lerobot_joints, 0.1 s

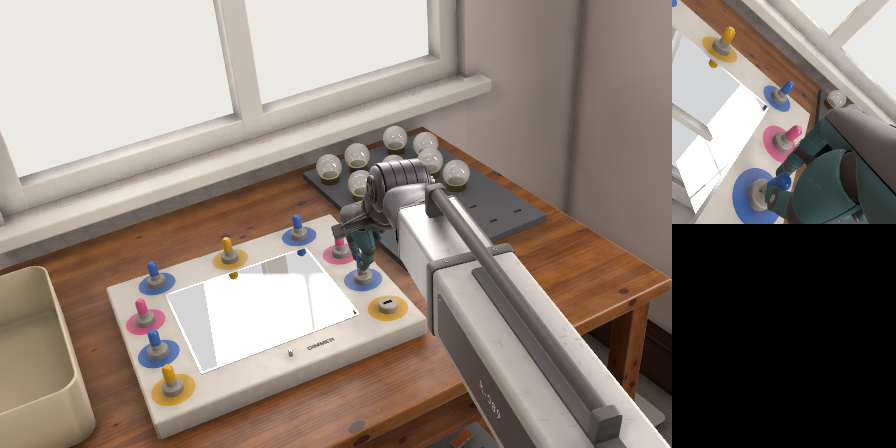R joints 36 92 101 6 -52 -11, 638 -384 858, 6 -5 -100, 89 -45 7, 0, tips 16 39 122, 15 64 123, 7 33 70, -8 28 65, -17 31 57. Torso joints 526. Base. Camera -5 374 1566, 57 -62 -54, -78 -62 -10
{"j1.pos": 35.6, "j2.pos": 92.4, "j3.pos": 100.7, "j4.pos": 6.1, "j5.pos": -51.7, "j6.pos": -10.9, "grip.pos": 0, "thumb_x.pos": 15.8, "thumb_y.pos": 39.2, "thumb_z.pos": 122.1, "index_x.pos": 15.4, "index_y.pos": 64.3, "index_z.pos": 122.5, "middle_x.pos": 6.8, "middle_y.pos": 32.6, "middle_z.pos": 69.9, "ring_x.pos": -8.2, "ring_y.pos": 28.4, "ring_z.pos": 64.8, "little_x.pos": -17.0, "little_y.pos": 31.0, "little_z.pos": 56.6, "t1.pos": 525.9, "forward.pos": 0.0, "left.pos": 0.0, "turn_left.pos": 0.0}

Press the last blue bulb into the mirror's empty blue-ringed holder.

{"j1.pos": 35.5, "j2.pos": 91.9, "j3.pos": 100.2, "j4.pos": 6.1, "j5.pos": -51.3, "j6.pos": -10.9, "grip.pos": 0, "thumb_x.pos": 16.8, "thumb_y.pos": 45.7, "thumb_z.pos": 119.6, "index_x.pos": 15.9, "index_y.pos": 58.8, "index_z.pos": 121.5, "middle_x.pos": 6.8, "middle_y.pos": 32.3, "middle_z.pos": 70.3, "ring_x.pos": -8.4, "ring_y.pos": 28.4, "ring_z.pos": 63.6, "little_x.pos": -16.5, "little_y.pos": 31.1, "little_z.pos": 57.4, "t1.pos": 525.9, "forward.pos": 0.0, "left.pos": 0.0, "turn_left.pos": 0.0}
